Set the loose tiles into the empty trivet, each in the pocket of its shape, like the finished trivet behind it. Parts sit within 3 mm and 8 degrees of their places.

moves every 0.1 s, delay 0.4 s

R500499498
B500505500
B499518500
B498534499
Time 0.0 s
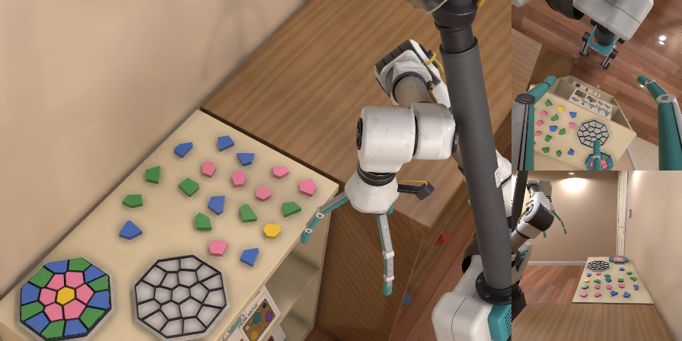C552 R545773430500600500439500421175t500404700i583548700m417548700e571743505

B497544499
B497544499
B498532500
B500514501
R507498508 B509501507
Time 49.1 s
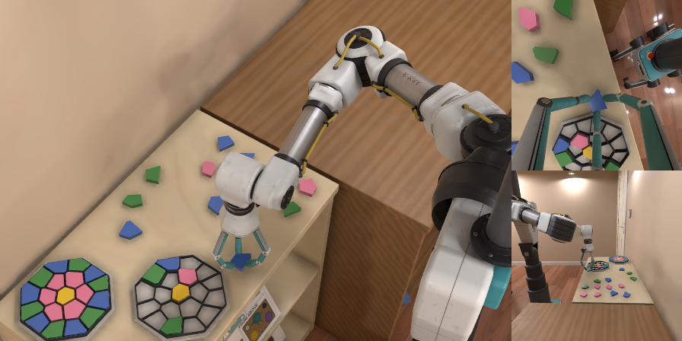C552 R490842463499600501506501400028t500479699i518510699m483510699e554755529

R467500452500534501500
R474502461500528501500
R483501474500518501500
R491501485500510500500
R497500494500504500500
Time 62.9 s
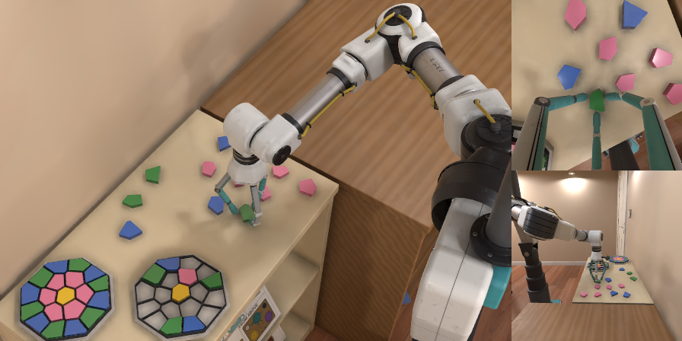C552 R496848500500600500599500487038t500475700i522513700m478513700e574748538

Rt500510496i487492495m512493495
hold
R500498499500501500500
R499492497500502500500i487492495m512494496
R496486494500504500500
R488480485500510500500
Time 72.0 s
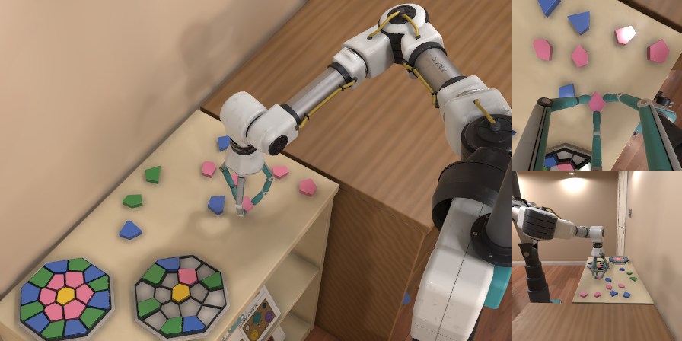C552 R492842499501600500577500436028t500480698i518510699m482510699e575749538

R452499438500475500500
R452499438500475500500
R453499440500476500500
R459500446500478501500
R466500456500482501500e465500463
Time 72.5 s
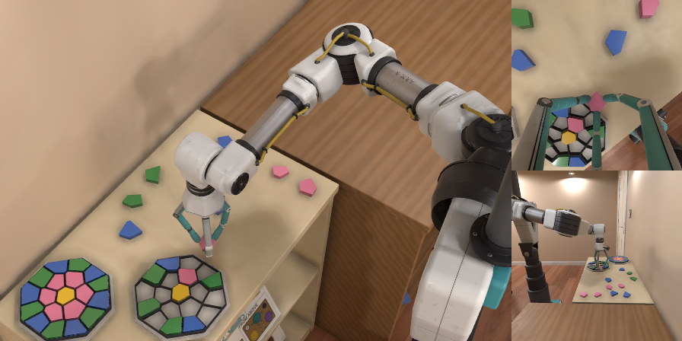C552 R471841472500600500595500470028t500480698i518510699m482510699e547751526

R478501470499488501500e478499475
R487500483499493501500
R495500493
R499499497500499501500
hold
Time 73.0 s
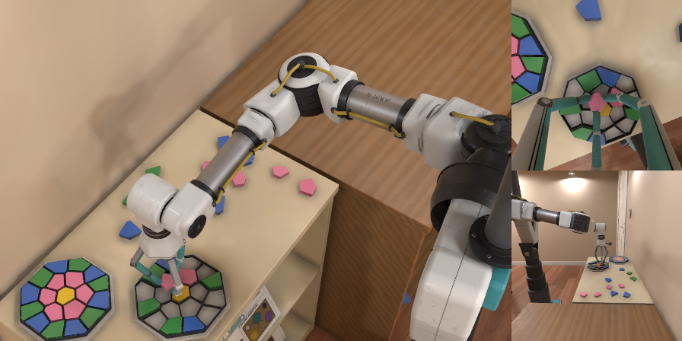C552 R454842449501600501600499502028t500480698i518510699m482510699e525753506

hold
R501502499
R501505499
R501507499
R500506499t500506499i490495497m510495497
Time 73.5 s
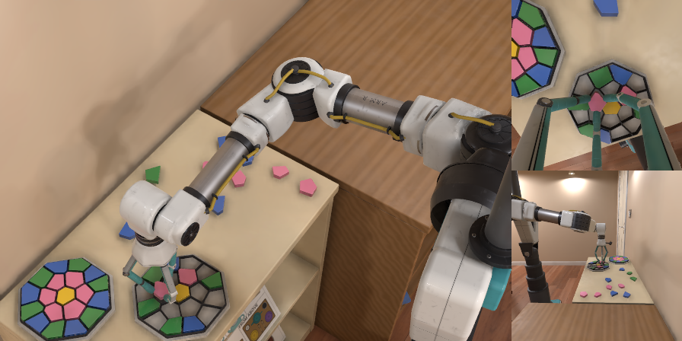C552 R451842446500600500600500506028t500480698i518510699m482510699e522752503

R500504499t500502499i496498499m503498499
Rt500499500i501500500m499500500
R501500498t500499500i501501500m499501500
Rt500498500i502501500m499501500
Rm499501500
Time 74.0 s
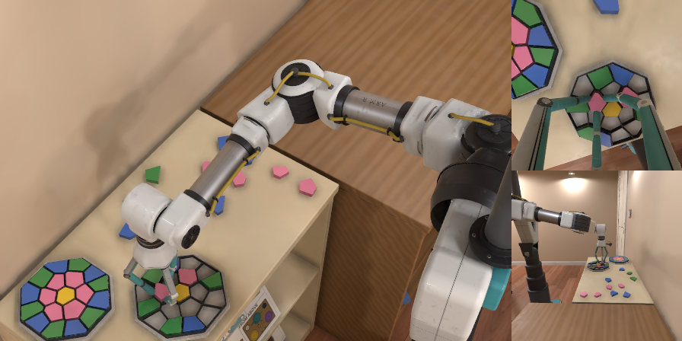C552 R451845446500600500600500506029t500480699i518511699m482511699e522753502

hold
Rt500499500i502501500m499501500
Rt500497501i503502500m497502500
R500496499t500495501i504502500m496502500
R499493501
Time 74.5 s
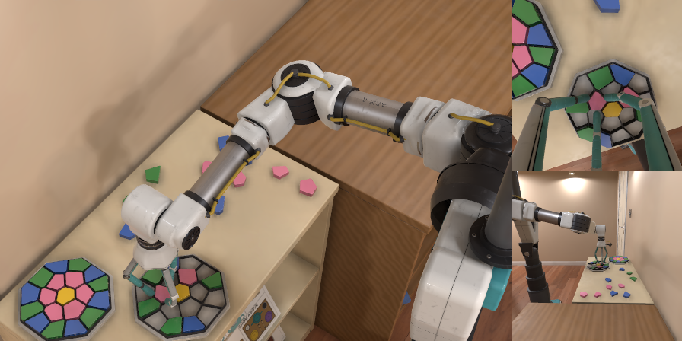C552 R451845446500600500600500506034t500477699i520512700m479512699e522754502

R497490506t500497500i502501500
R493490514501501500500
R486492528501504500500
R479494541501506500500
R473496553500507500500
R470498560500508501500
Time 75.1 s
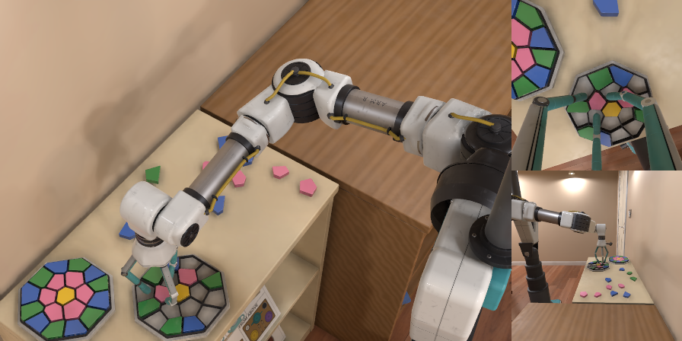C552 R451843447500600500600500506044t500472699i525514700m475514699e522753503

R469500562500508501500
R470503561501508501500
R473505552501507500500e490500486
R478507542501506501500
R485506527
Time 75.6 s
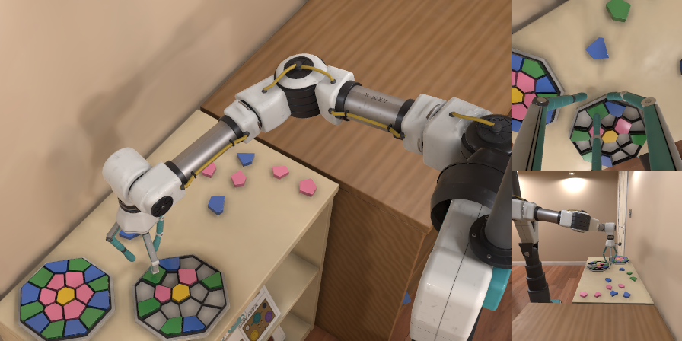C552 R440842467500600500600500497045t500471699i525514700m475514699e523751504

R493505515501502501500
R497502506
hold
hold
R501498498500500500500
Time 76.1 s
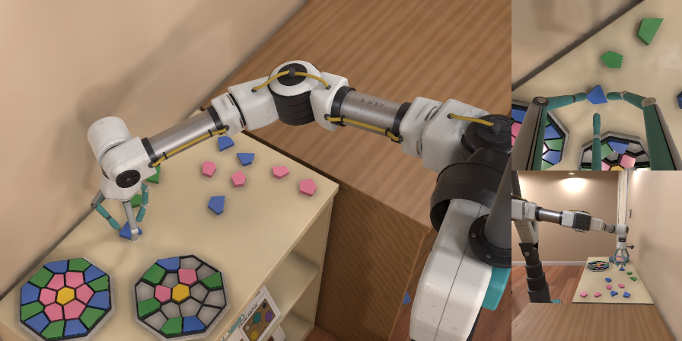C552 R430845487500600500599500488045t500471699i525514700m475514699e520752500

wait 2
R501503499
R501507499
R501510499
R501508499t500503500i497498500m502499500
R501505498t500505500i495497500m504498500
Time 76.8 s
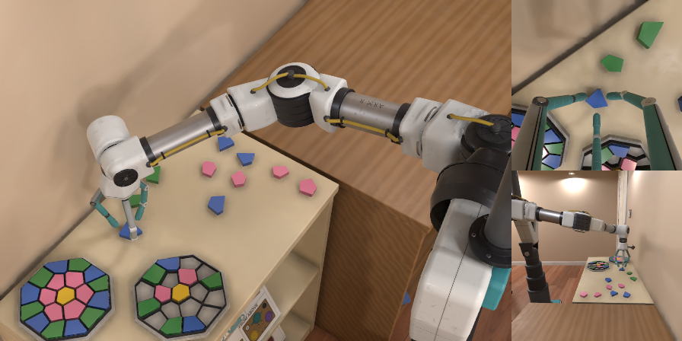C552 R429845488500600500599500487045t500471699i525514700m475514699e519752499

R501503498t500505500
Rt500505500i495497500m504498500
Rt500504500m504498500
Rt500501500i497499499m502499500
Rt500505498i492496497m507496498
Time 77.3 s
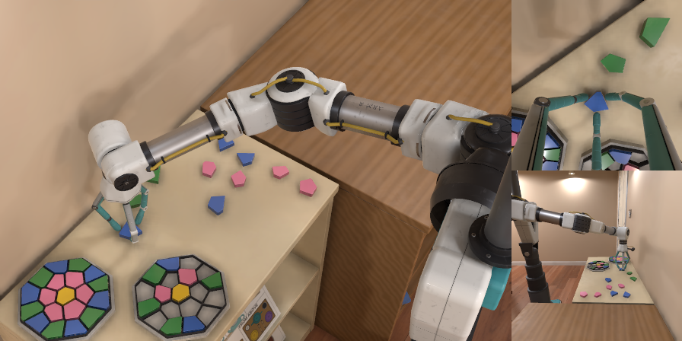C552 R429849488500600500599500487038t500475699i522512700m478513699e519754498

Rt500508497i489494496m509494497
R501498499i490494497
R502492498500502500500t500507498i491494497
R505486496500506500500
R510480490500514500500
R517479484500524500500
R524483478500535500500e515494521
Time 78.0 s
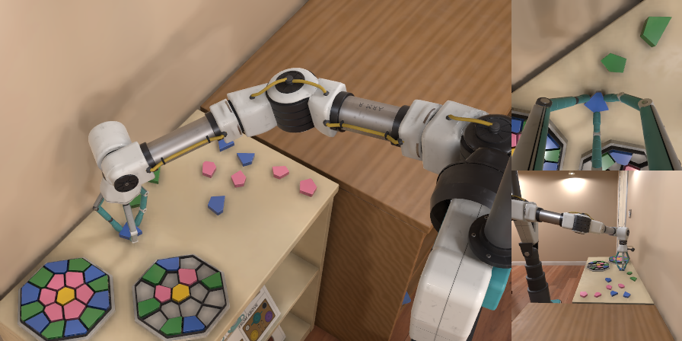C552 R429849488500600500599500487032t500478699i519511699m480512699e519755498

R530489474499543500500e517496522
R533494471499548500500t500507498i490493497m511494496
R534497469499551499500t500508498i488493496m512493496
R534499468499551499500t500510498i487492496m513492496
R534499468499551499500
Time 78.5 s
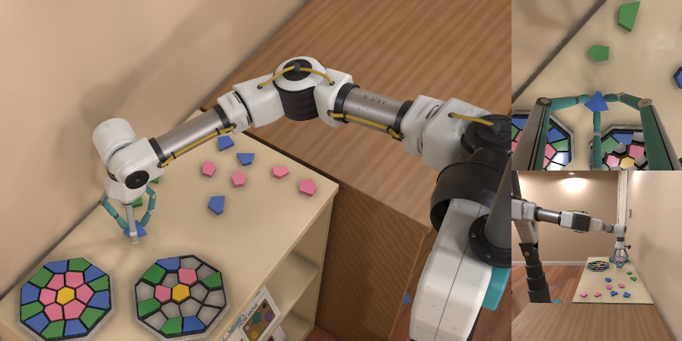C552 R434842484500600500593501463032t500478699i519511699m480512699e523752504

R535499469500551499500e514509511
R534499469500552499500e512509509
R534499469500552499500e511510507
R534500469499551499500e511513505
R534499468499551499500
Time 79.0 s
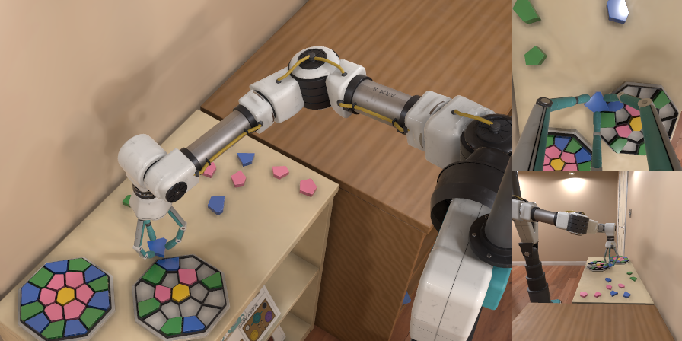C552 R449841471499600500544500410031t500478699i519511699m481512699e531754512

R534499469499551499500
R534500469500551499500
R533500470500550499500
R529501473500544499500
R525502477499537499500
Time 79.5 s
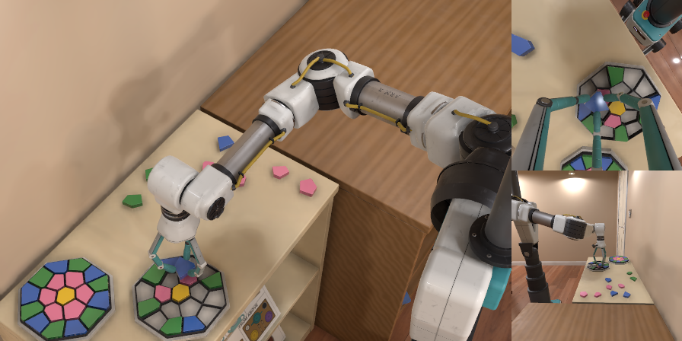C552 R463841458500600500470499405031t500478699i519511699m481512699e536758515

R517501484500526500500
R510501490500515500500e502504500
R504500495500507500500t500506498i491495497m508493497
hold
hold
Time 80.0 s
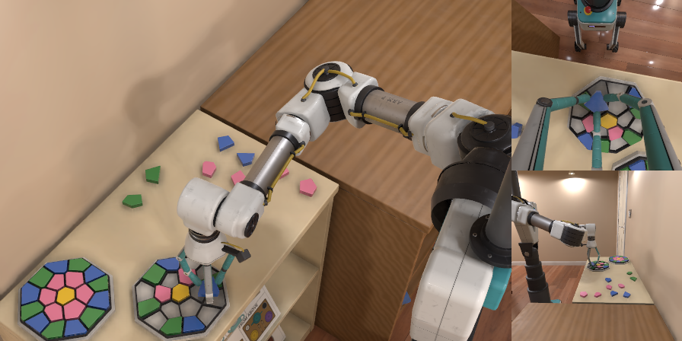C552 R477842447500600499416500446031t500478699i519511699m481512699e539766515

Rm508495497
hold
hold
R500502499500500499500i492495498
R500504499
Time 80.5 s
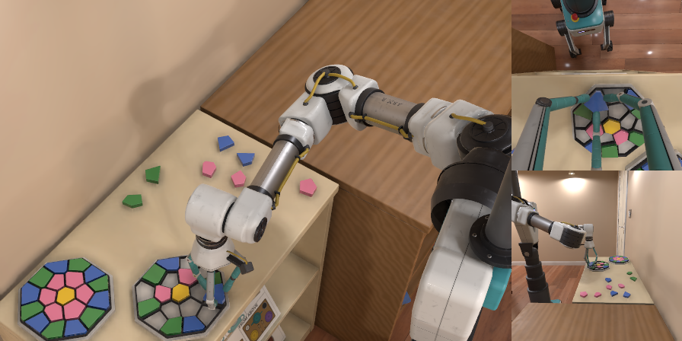C552 R479843445500600499409500458032t500477699i518511699m480511699e539768514

R500506499
R500505499t500505499i494496498m507496498
R500504499500501500500t500502499i498499499m502499499
Rt500499500i501500500m499500500
Rt500499500i501501500m499500500
Rt500498500i501501500m498501500
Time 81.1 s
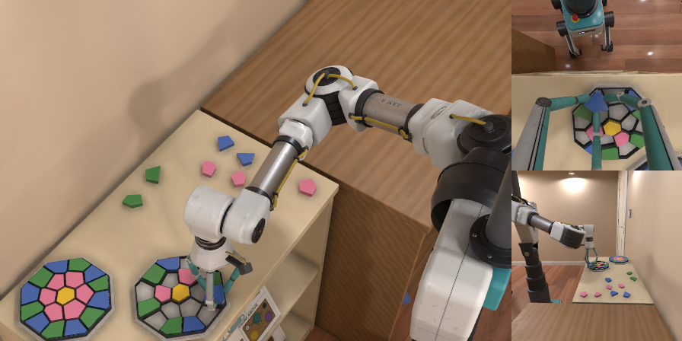C552 R479844445501600499409500458032t500478699i519511699m480511699e539768514

Rt500498500i502501500
Ri502501500
Ri503501500
Rt500499500i502501500
Rm499501501
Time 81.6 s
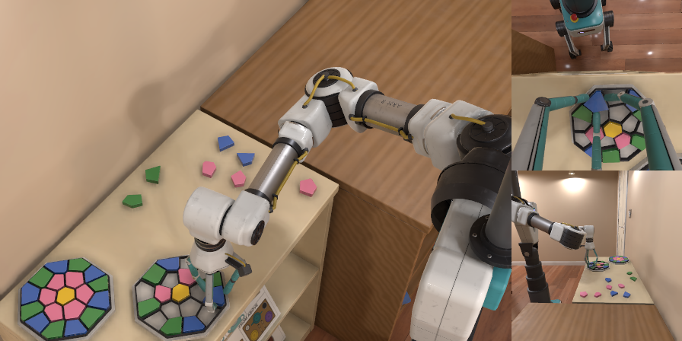C552 R479845445501600499409500459035t500476699i520512699m479512699e539769514

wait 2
R501496499t500496501i503502500m497502500
R502493500500498500500
R506490506500494500500
R511490514500489500500t500499500
R521492529500480500500
R530495542500471500500
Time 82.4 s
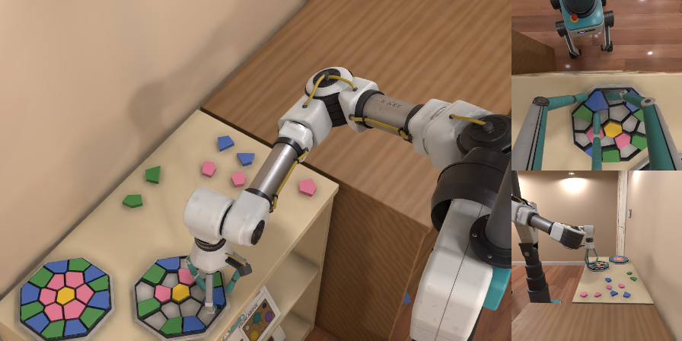C552 R479845445501600499409500459045t500471699i525514699m475514700e539769514

R539497553500463500500
R543498558500459501500
R545499560500457501500e565475537
R545499561501457500500
R545499561501456500500
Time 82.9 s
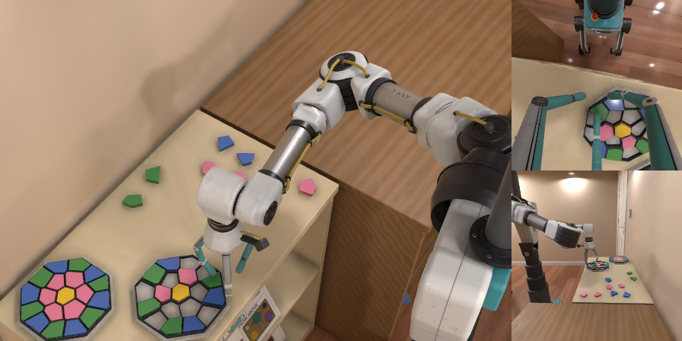C552 R487842456501600499423500437048t500470700i526515700m473515700e547765521

R545498561501456500500
R545499561500456500500
R545499561500456500500
R544501561501456500500
R543503559501458500500
